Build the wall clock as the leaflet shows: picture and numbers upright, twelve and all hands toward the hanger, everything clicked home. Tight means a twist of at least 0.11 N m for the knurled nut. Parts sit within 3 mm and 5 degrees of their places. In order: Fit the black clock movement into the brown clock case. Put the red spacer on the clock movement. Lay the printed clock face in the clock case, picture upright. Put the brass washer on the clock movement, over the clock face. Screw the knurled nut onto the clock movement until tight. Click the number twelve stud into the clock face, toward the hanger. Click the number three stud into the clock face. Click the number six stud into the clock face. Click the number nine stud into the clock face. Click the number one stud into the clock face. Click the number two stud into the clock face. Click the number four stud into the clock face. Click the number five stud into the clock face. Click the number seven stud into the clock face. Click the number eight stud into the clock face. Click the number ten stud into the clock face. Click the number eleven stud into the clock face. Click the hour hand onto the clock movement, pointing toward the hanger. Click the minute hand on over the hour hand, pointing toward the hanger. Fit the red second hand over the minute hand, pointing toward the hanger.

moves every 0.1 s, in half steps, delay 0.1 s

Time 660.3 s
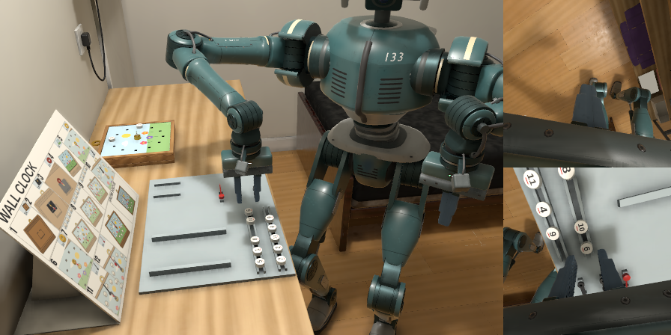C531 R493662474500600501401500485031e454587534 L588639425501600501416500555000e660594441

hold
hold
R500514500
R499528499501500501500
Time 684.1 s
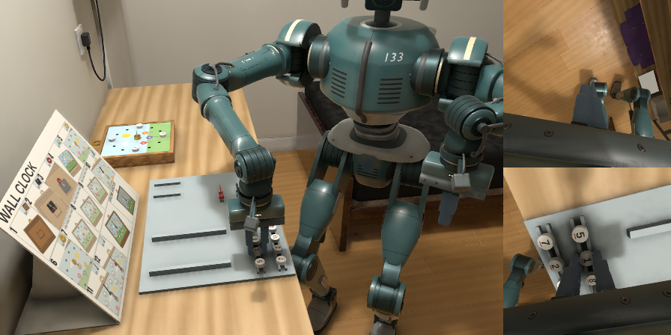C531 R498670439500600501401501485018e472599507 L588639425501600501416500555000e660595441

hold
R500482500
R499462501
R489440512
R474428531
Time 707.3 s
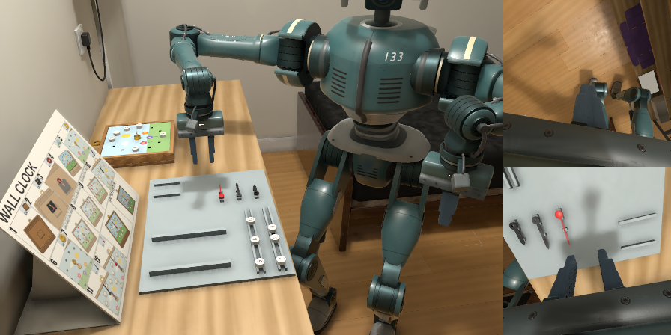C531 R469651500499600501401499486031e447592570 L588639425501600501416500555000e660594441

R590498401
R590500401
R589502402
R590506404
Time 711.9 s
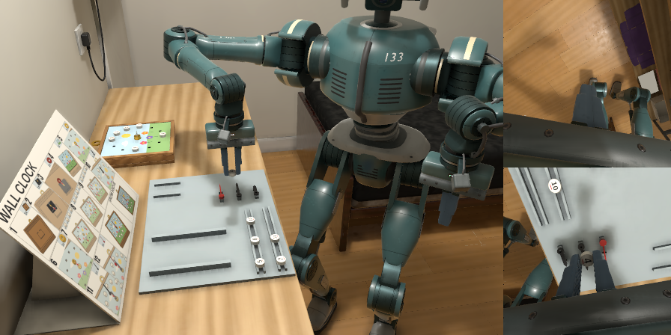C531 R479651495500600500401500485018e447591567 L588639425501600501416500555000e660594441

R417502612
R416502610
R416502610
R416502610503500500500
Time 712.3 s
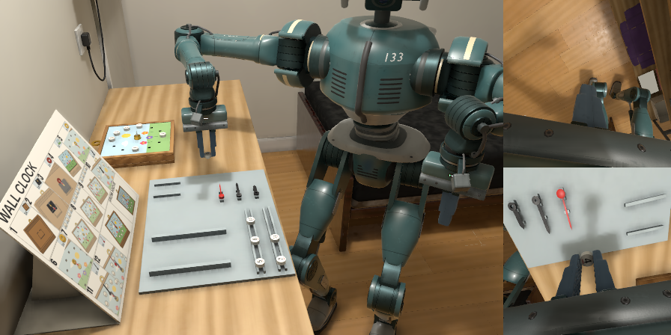C531 R462651518500600500401500485018e453599596 L588639425501600501416500555000e660594441

R414500612
R414500612e559534589
R416502613e558532573
R416502613e553528558
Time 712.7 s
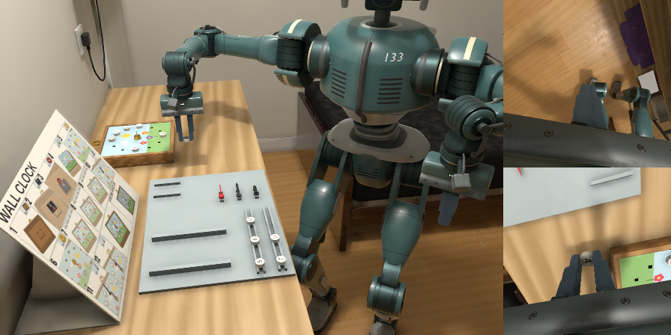C531 R445651541501600501401501485018e465606614 L588639425501600501416500555000e660594441

R416502613e547522547
R416502610e538512536
R414506612e528510523
R417510609
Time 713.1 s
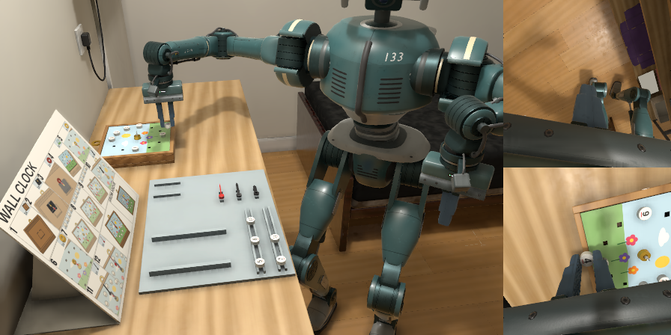C531 R430651562501600501401501485018e472609621 L588639425501600501416500555000e660594441

R428520594
R442528577
R462534549
R480534525e500506500
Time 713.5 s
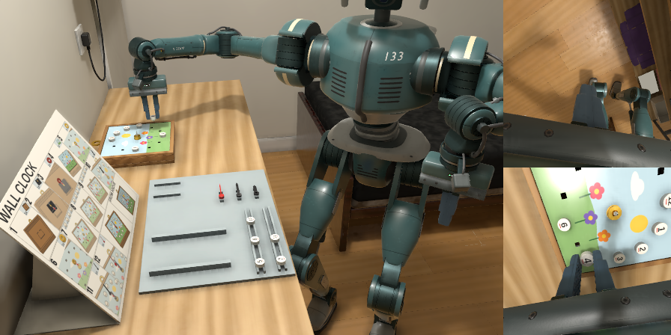C531 R414655583501600501401501485018e475608624 L588639425501600501416500555000e661594441

R492522509
R497508503
hold
hold
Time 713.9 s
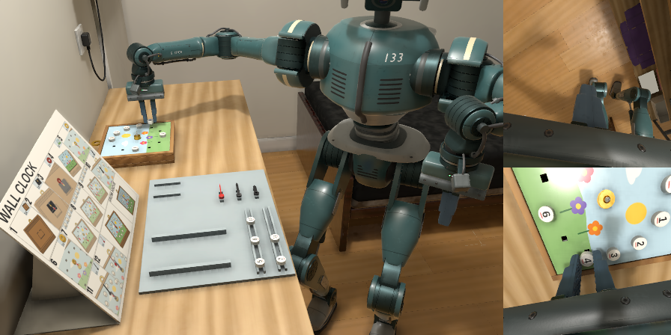C531 R413659585500600502401501485018e475609624 L588639425501600501416500555000e660594441

R499508499
R499514499
R500516500
R500514500
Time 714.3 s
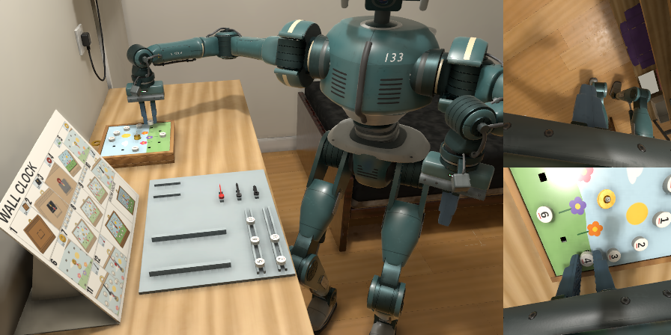C531 R412661584500600502401501485018e475609624 L588639425501600501416500555000e660594441

R500510500
R499508501
hold
hold
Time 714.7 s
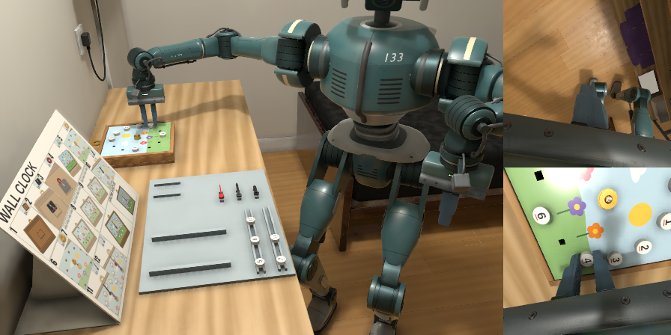C531 R412663585500600502401501485018e475609624 L588639425501600501416500555000e660594441

hold
R500502500
R500500500
hold
R501502501
hold
R500502500
hold
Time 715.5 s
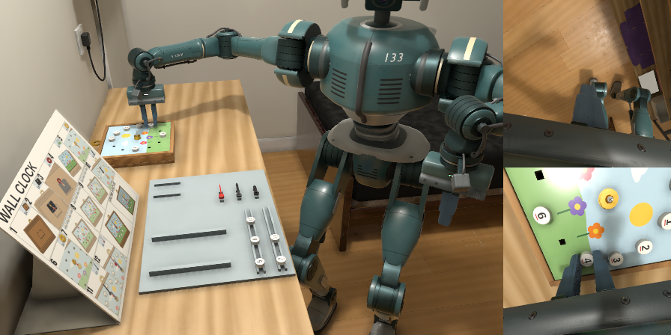C531 R413663585500600502401501485018e476609624 L588639425501600501416500555000e660594441

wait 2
R500506500
R500514500
R500516500
R500520500
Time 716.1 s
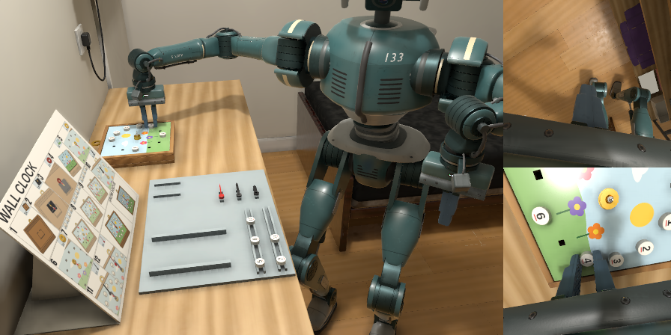C531 R413664585500600502401500485018e475609624 L588639425500600501416500555000e660594441

hold
R499520501
hold
hold
R499510501
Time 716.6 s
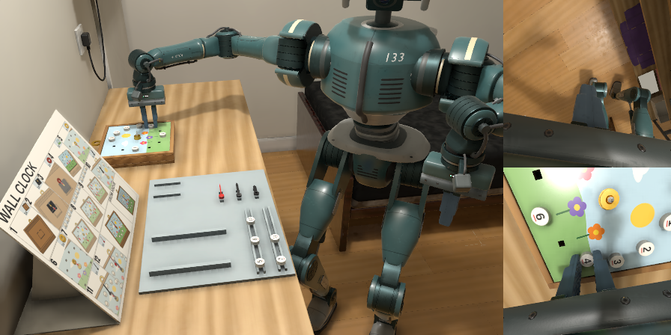C531 R413664584500600502401500485018e475609624 L589639425500600501416500555000e660594441

R499504501
R500500500
R500498500
hold
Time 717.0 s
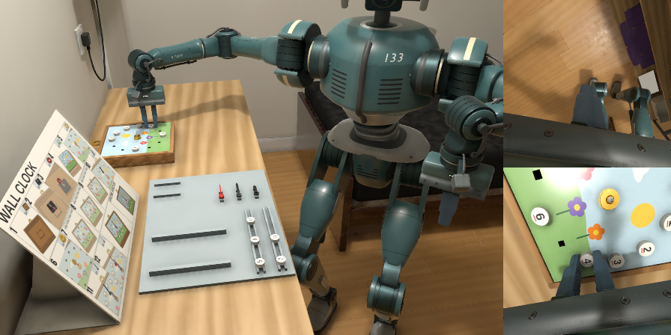C531 R413664584500600502401501485018e475609624 L588639425501600501416500555000e660594441

hold
R500498500500502500513
hold
hold
hold
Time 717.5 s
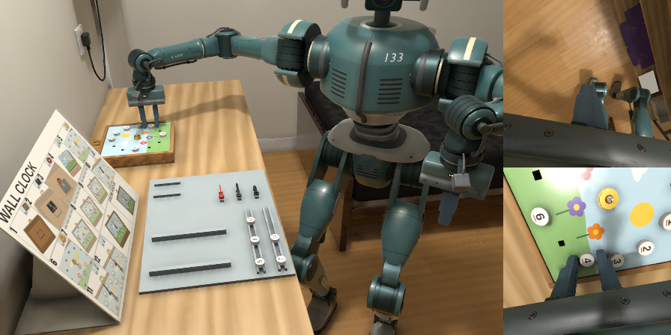C531 R413664585500600502401501486031e475609624 L588639425501600501416500555000e660594441

R500500500
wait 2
R500484500e497504497
R503464494e497502497
R515450473e496500496
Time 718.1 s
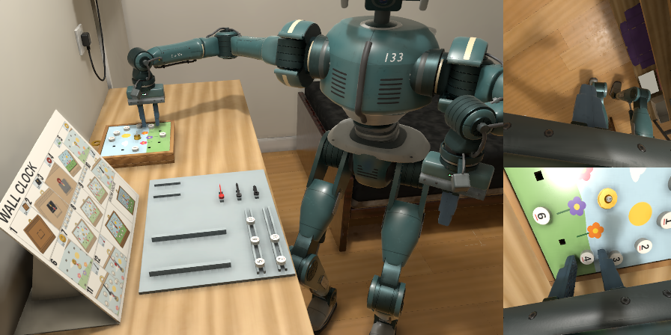C531 R413660584500600502401501486031e475609624 L588639425501600501416500555000e660594441

R531448447e493500493
R547458415
R560474395
R567486382
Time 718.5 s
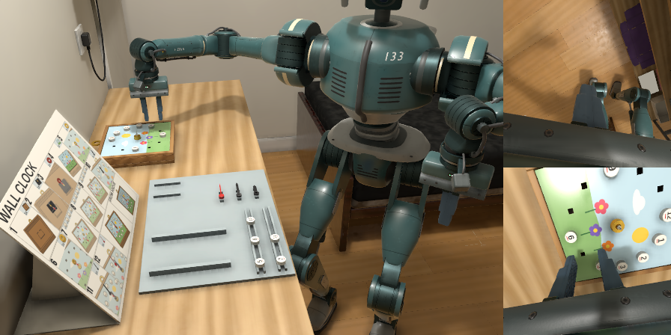C531 R422652568500600502401500486031e472608621 L588639425501600501416500555000e661594441

R570494379e459486462
R568500378e452486449
R570502376e449484441
R568500378
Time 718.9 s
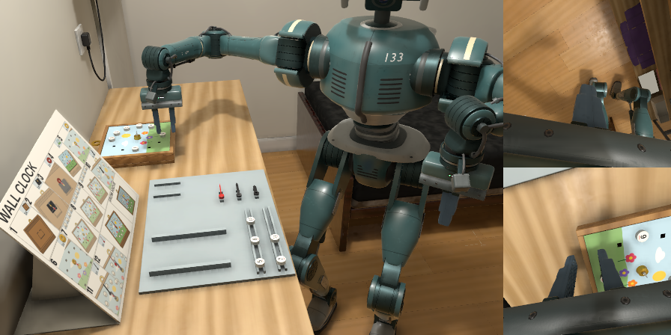C531 R436651543500600502401500486031e462605611 L588639425501600501416500555000e660594441

R570500379
R570500379
R570500376
R568500375
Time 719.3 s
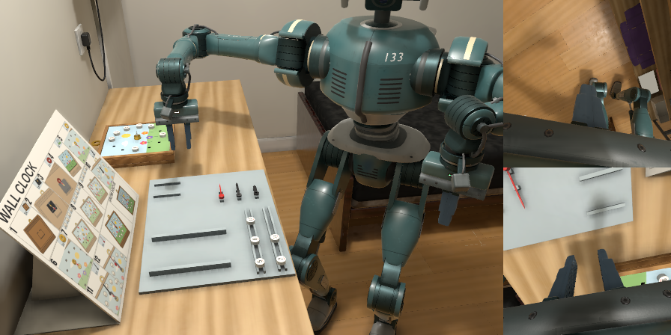C531 R450651517500600502401500486031e451597591 L588639425501600501416500555000e660594441

R570500376e470466371
R568500378e482468370
R568498378e494472366
R570500376e507476364
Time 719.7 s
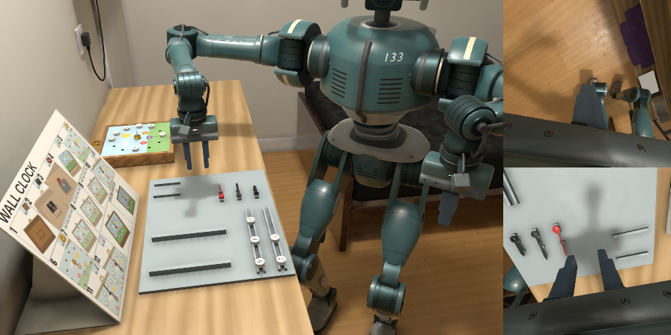C531 R465651492500600502401500486031e447591563 L588639425501600501416500555000e660594441

R570500376
R568500378
R568500378497498500500
R568500378
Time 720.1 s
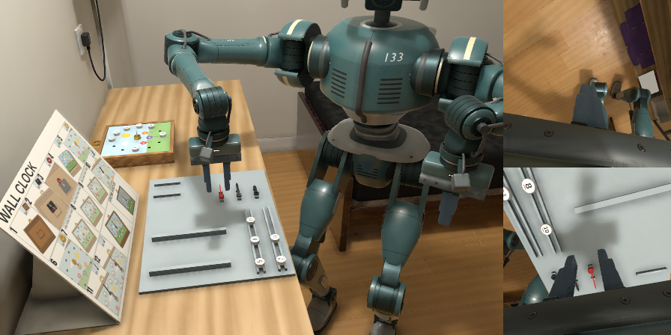C531 R479651466500600502401500485031e453588535 L588639425501600501416500555000e660594441

R567500376
R567506376
R564516382
R555534401
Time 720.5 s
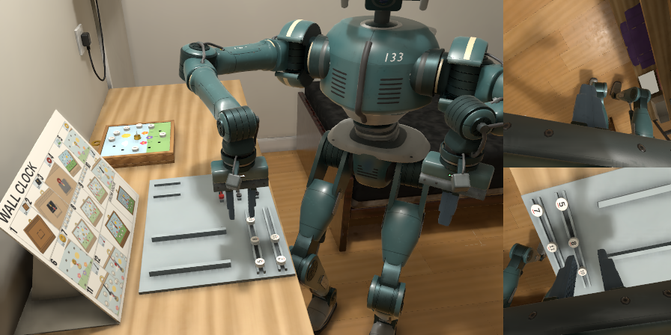C531 R494653441500600502401500485031e469590510 L588639425501600501416500555000e660594441

R541546421
R523548453
R506542479
R497524494
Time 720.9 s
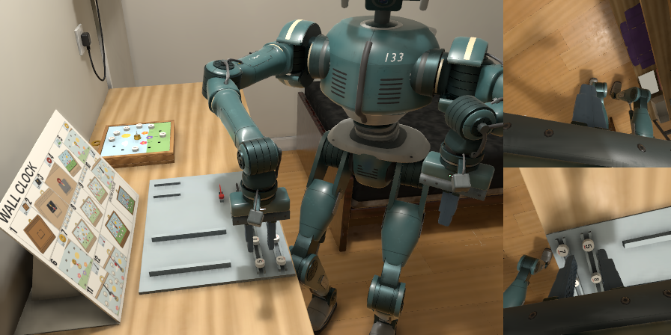C531 R500662430500600502401500485031e480597501 L588639425501600501416500555000e660594441

R497510497
hold
hold
R497514500499502501500
R497528500
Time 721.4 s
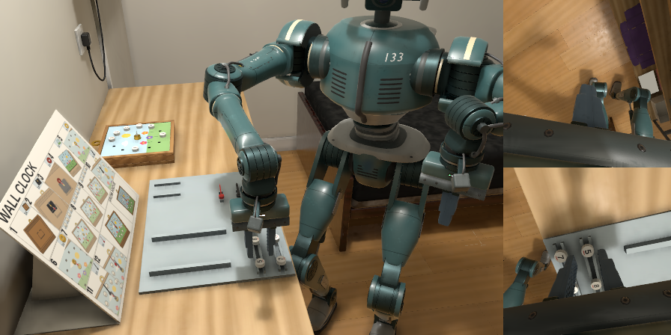C531 R499663430500600501401500485031e480598501 L588639425501600501416500555000e660594441

R499532499
R499526499
R500516500
hold
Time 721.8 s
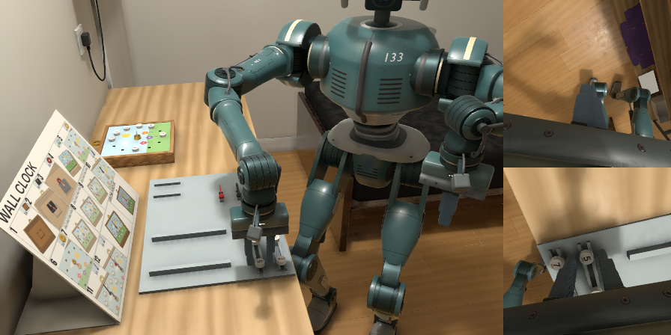C531 R499669430499600501401499486031e480600500 L588639425501600501416500555000e660594441

hold
hold
R500500500500500500469
hold
hold
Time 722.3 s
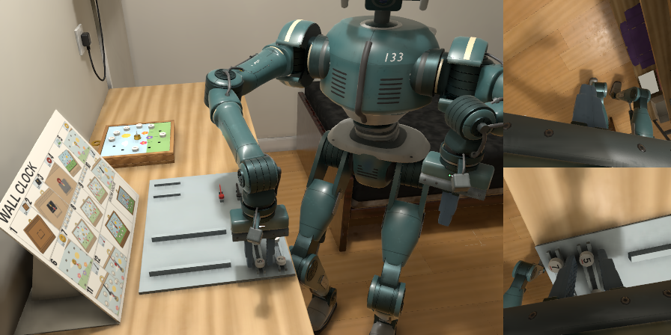C531 R499670430499600501401499486022e480601500 L588639425501600501416500555000e660594441

hold
hold
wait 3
R500484500
R499464501
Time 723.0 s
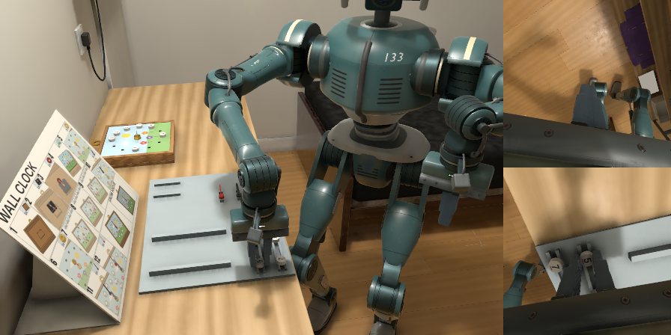C531 R499669430499600501401499486018e480600500 L588639425501600501416500555000e660594441

R493440513
R484428532e467452527
R465434563
R449450592
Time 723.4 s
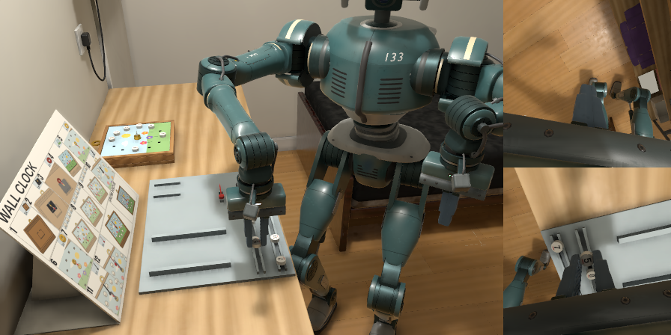C531 R496655436499600500401499486018e472591507 L588639425501600501416500555000e660594441

R440470611
R437484619
R436496621
R436500621
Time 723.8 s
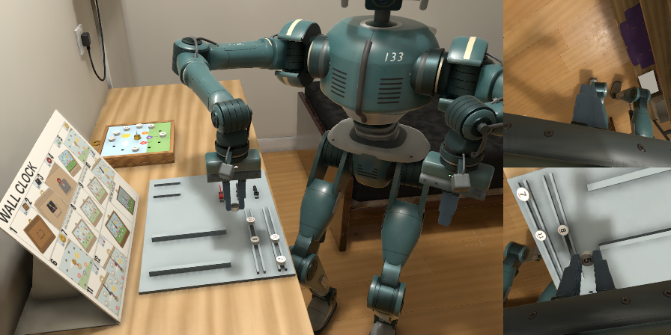C531 R485651457499600500401499486018e459588524 L588639425501600501416500555000e660594441

R436502621
R436502621503500500500
R435502620e477506627
R435502620
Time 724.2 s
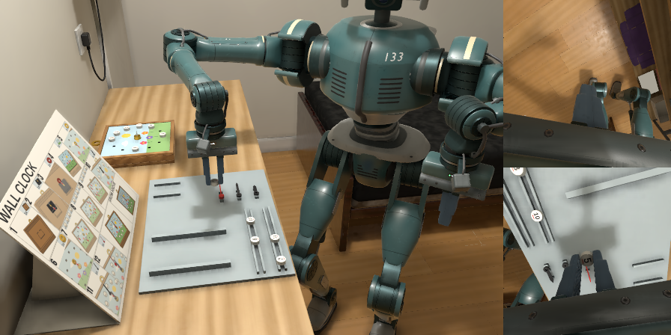C531 R470651485499600500401499486018e448590556 L588639425501600501416500555000e660594441

R436502621
R436502621503500500500
R435502620
R435502620
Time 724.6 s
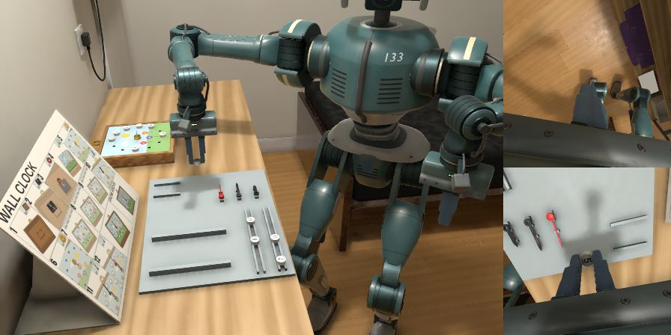C531 R457651510500600501401500486018e449596584 L588639425501600501416500555000e660594441

R435502622
R436500621
R436500621
R433502621e559534583
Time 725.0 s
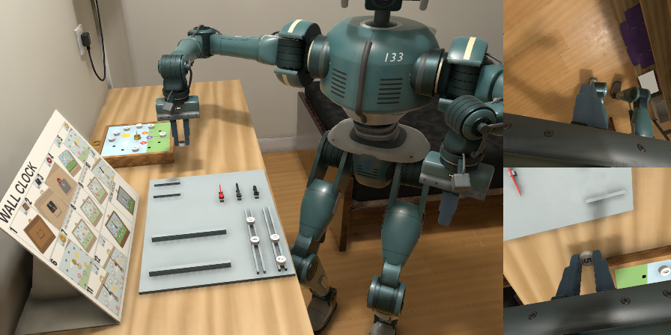C531 R443651535500600501401500486018e460603608 L588639425501600501416500555000e660594441

R435502622e559538569
R436502621
R436506618
R437512617
